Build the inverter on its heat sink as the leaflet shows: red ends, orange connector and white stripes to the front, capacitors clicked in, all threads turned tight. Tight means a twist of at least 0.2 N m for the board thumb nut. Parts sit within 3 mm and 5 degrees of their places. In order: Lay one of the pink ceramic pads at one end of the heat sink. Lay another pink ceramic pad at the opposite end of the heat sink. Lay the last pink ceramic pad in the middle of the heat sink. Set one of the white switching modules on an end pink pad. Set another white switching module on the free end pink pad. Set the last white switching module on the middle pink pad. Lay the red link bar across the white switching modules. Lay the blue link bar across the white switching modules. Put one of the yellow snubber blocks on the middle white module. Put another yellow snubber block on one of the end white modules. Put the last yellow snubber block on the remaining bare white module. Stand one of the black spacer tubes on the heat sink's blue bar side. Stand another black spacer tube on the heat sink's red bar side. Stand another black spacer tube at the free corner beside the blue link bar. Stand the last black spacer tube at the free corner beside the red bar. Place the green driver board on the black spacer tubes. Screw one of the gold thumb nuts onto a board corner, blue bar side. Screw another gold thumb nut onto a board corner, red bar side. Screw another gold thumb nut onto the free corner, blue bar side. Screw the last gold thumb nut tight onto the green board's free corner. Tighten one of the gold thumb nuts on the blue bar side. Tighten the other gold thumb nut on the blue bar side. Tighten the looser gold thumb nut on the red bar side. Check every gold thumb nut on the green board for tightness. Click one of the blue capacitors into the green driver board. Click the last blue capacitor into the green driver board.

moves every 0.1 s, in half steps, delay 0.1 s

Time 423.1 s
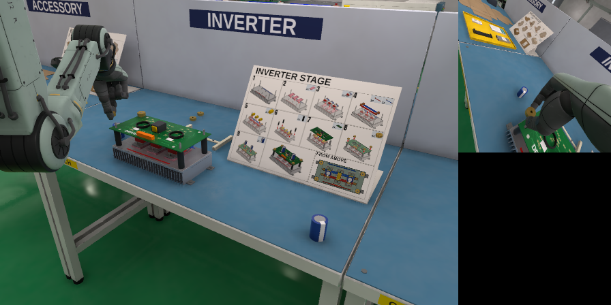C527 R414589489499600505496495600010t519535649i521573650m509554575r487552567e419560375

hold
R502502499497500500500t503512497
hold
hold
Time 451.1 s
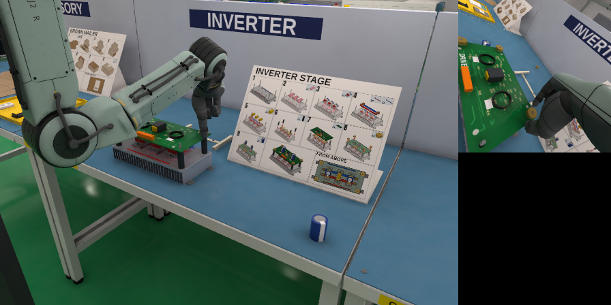C527 R482596475500600504496496600022t519526649i520584650m508552589r487548579e428560385

hold
Rt500501500
R499498508
R496498518
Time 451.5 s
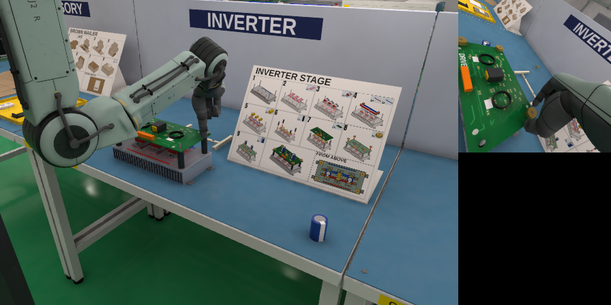C527 R482596476500600504496496600021t520528649i520584650m508552589r487548579e428560386

R486498521
R474498522
R477500530t502505499
R491500539t502508499
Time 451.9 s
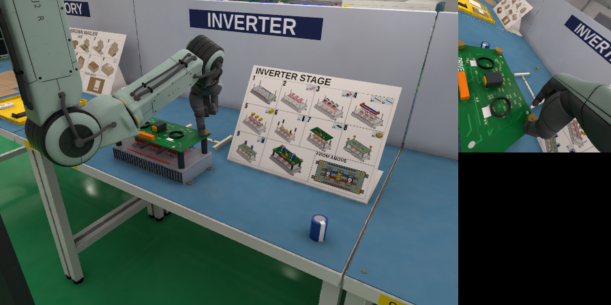C527 R478596480500600503496497600027t519522649i520584650m508552589r487548579e429560386

R514500539t500510499
R533500528t497509499
R542500506t494506499
R541500485t492501499
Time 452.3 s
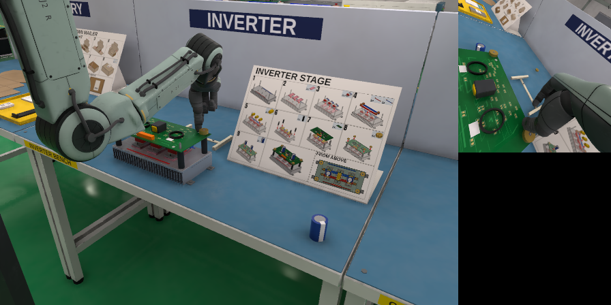C527 R481596487500600504496496600016t523533648i520584650m508552589r487548579e433560391

R525500469t495498500
R504498462t497495500
R484500465t499494501
R472502473t501495501
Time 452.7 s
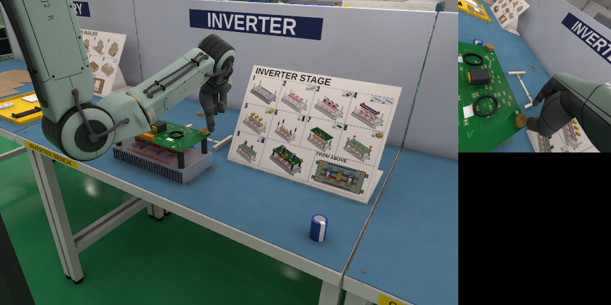C527 R485595480500600504496496600016t515533647i520584650m508552589r487548579e431560389

R478504477t505495502
R491504482t506498501
R499502488t504500500
hold
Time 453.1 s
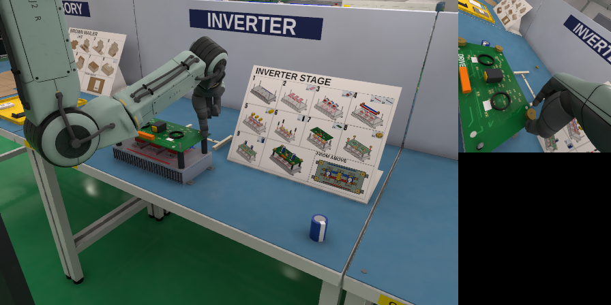C527 R482596475500600504496496600021t519528649i520584650m508552589r487548579e428560385

hold
Rt500501500
R500496503t500499500i500501500
R502476509500502500500t500495500i500505500
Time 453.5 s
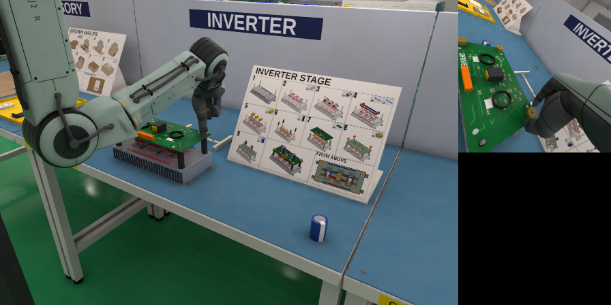C527 R482596475500600504496496600021t520528649i520584650m508552589r487548579e428560385

R504458522500504500500t500493500i500507499
R510468557500512500500
R515488594500518500500i499503500
R518498614500522500500
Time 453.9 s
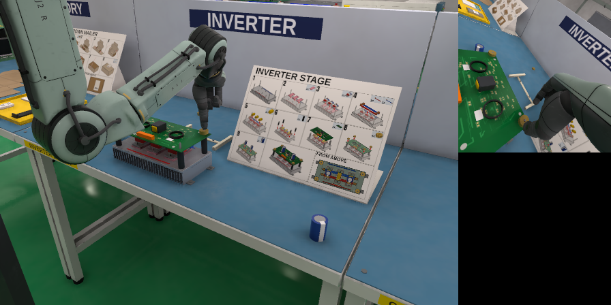C527 R483590484500600504503496600030t519522649i520591650m508552589r487548579e434560393

R518502621500524500500
R518504618502522499500
R517504617502522499500
R518504618502524499500
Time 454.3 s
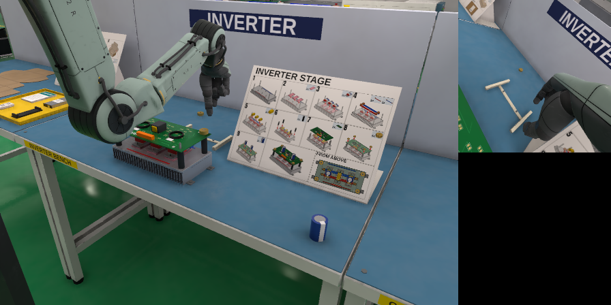C527 R487590510500600503520497598031t520521649i519592650m508552589r487548579e443556410

R518504618503524498500
R517504610503522498500
R513504598502520499500
R512502576502516499500
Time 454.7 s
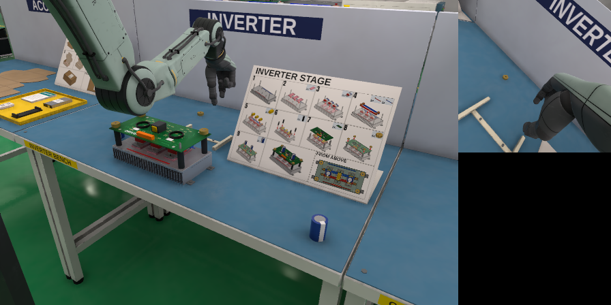C527 R491591535501600503536497593031t520521649i519592650m508552589r487548579e449549429

R508500554503510498500
R506500528
R502500509502502499500
hold
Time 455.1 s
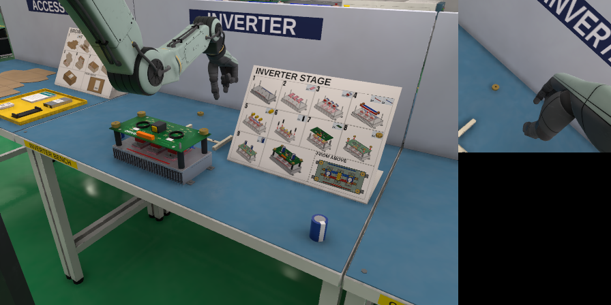C527 R493591545502600503542497591031t520521649i519592650m508552589r487548579e450545435

hold
hold
hold
B503500504
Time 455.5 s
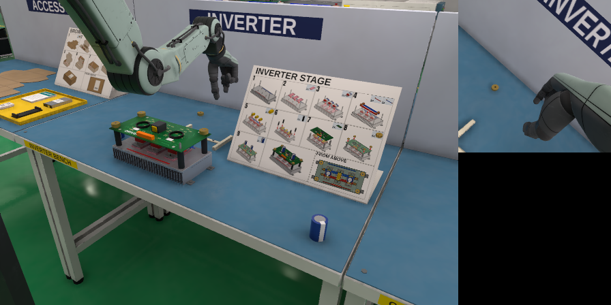C527 R493591545502600503542496591031t520521649i519592650m508552589r487548579e450545435

B512500515
B525501530
R502506506 B535501542
R501508509 B540502547
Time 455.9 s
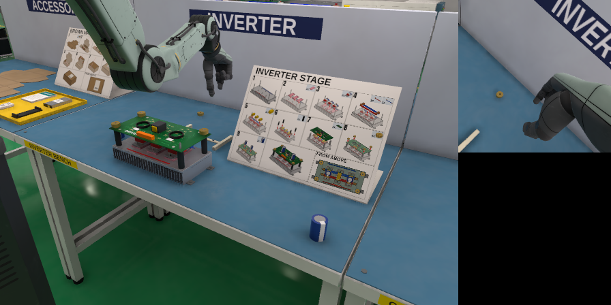C527 R484591558502600504535496594031t520521649i519592650m508552589r487548579e451545445

B539502547
B534501541
B524501529
B512500516
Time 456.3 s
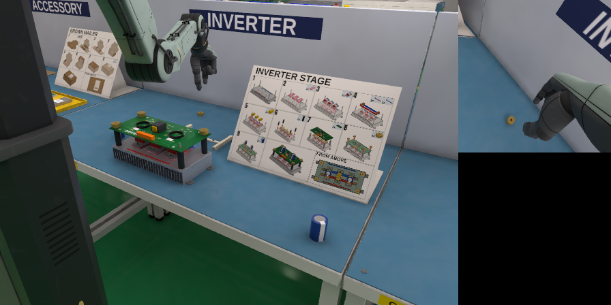C527 R471592577501600503523496597031t520521649i519592650m508552589r487548579e451545460

R502496495
hold
hold
hold
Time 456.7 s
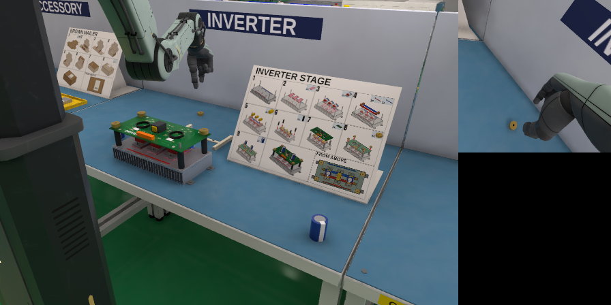C527 R470591577501600504522496597031t520521649i519592650m508552589r487548579e451545461

hold
R503528501t500503500i500497500
R504554498t500506500i500494500
R504580498
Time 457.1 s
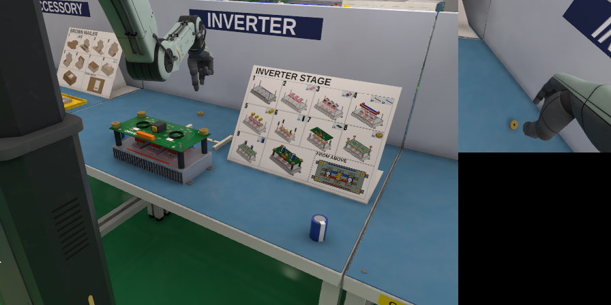C527 R470598577501600503522496597027t520524649i520589650m508552589r487548579e452545461

R503594501t500504500i500494500
R503592501t500503500i501494500
R500578500t500503500i501494500
R500558500t500504500i501494500
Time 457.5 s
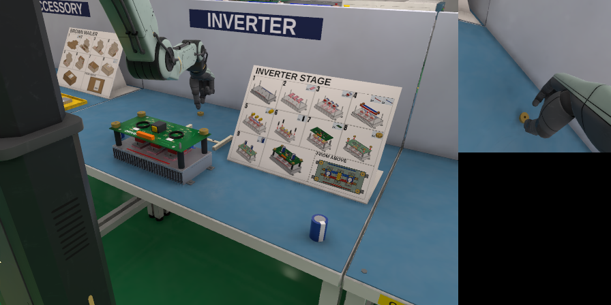C527 R471617578501600503522497597019t520529649i521582650m508552589r487548579e452544462

R499538498t500504500i500494500
R499518498t500504500i500494500
R500506500t499504500i500494500
Rt500504500i501494500
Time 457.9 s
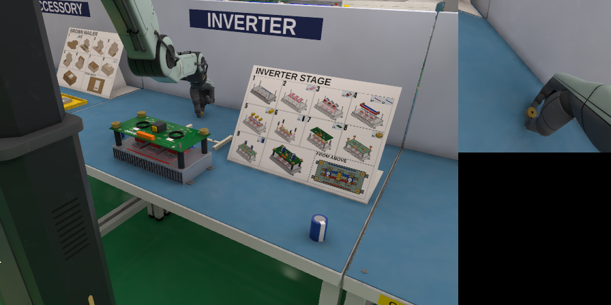C527 R471622578501600504522496597011t520533649i521575651m508552589r487548579e452543463

Rt500501500i500498500
Rt500504499i500495498m500500499
Rt500509498i501491497m500500497r500500497
Rt501512497i502488496m500500496r500500496
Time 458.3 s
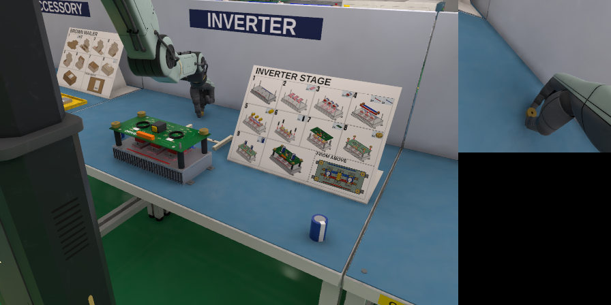C527 R471622578501600504522496597010t520534649i521573650m508552588r487548579e452544463

Ri502490497m500500496
Rt501513497i502489497m500500496r500500497
Rm500500496r500500497
R500496500m500500496r500500497
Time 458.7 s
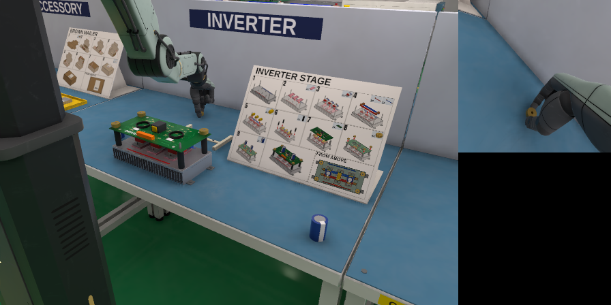C527 R471622578501600504522496597009t519535649i522573650m508553583r487548574e452544463

R503482492m500500496r500501497
R505466482500502500500
R511460462500506500500t502512497m500500497r500501497
R519456441500508500500
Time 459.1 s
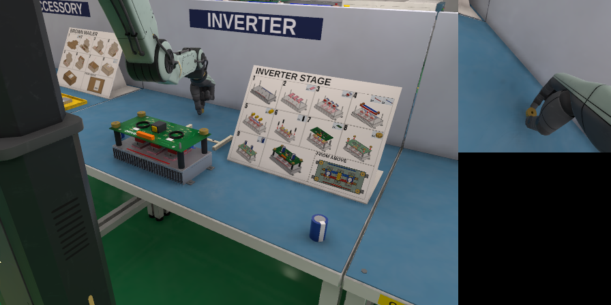C527 R472616573501600504524496597009t519535649i522573650m508553579r487550570e452547457

R523456426500510500500m500501497r500501497
R526456418500510500500
R529456410500510500500
R532452402498512501500r500501499
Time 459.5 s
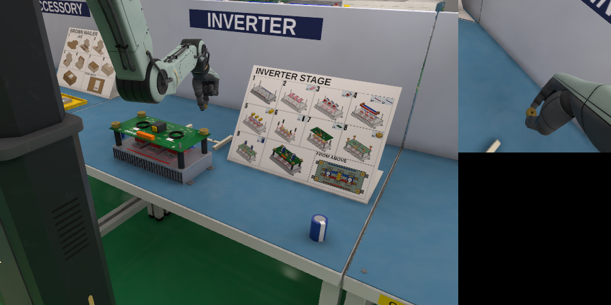C527 R478606555501600505531495595009t520535649i522573650m508554576r487550568e450555439

R532450396498514501500
R533448393497514499500
R532450397497512499500
R531454404498512501500
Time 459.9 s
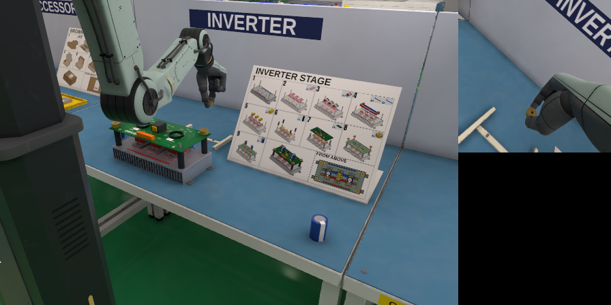C527 R485595532502600505541495591009t520535649i522573650m508554576r487551567e446559422

R525462420498510501500
R518470439497508499500
R512482464
R507494486
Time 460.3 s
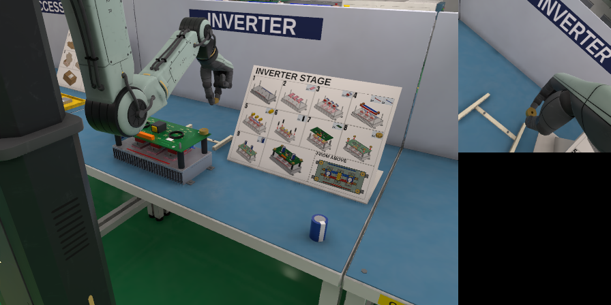C527 R489588519502600505546495589009t520535649i522573650m508554576r487551567e443560413

hold
R501500502498500501500
hold
hold
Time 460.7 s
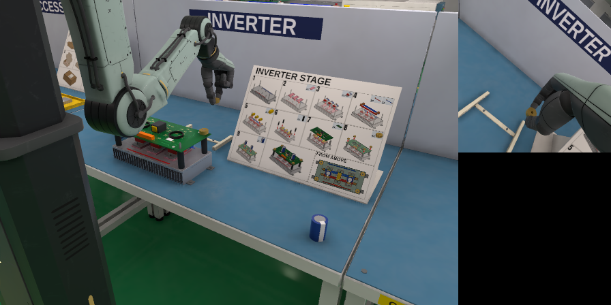C527 R489588518502600504546496589009t520535649i522573650m508554576r487551567e444560413

B496500500
B487500499
B476500499
B465500498
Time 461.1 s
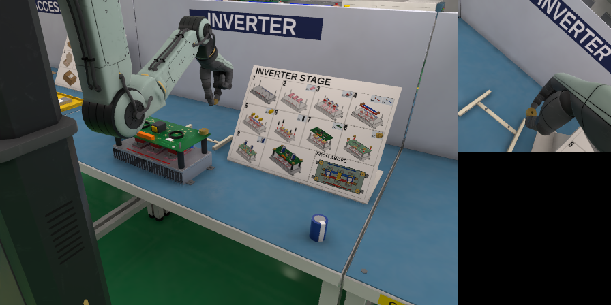C527 R486588515502600503546496589009t520535649i522573650m508554576r487551567e441560409

B455500497
B449500496
B446500496
B446500497
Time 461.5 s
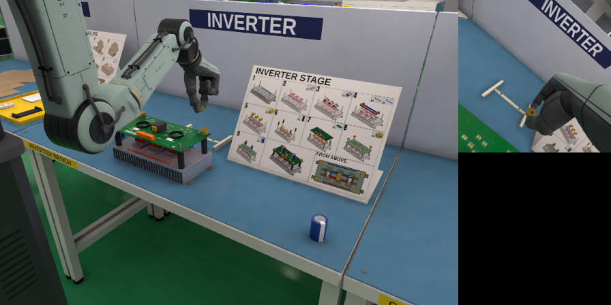C527 R475588495502600504546496588009t520535649i522573650m508554576r487551567e429560391

B449500497
B455500497
B463500498
B473500499
